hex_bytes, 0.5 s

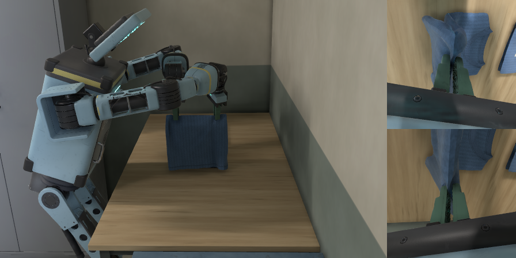R 83 574 1727, 1 98 21, -33 -19 92, 6. L -92 573 1731, 0 98 19, 21 -18 96, 7. Base. Camera 831, -1 34 94, 100 3 0

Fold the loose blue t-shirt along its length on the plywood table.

8786DB86E8047F881BF897CF6D487580080480FF4F800800800
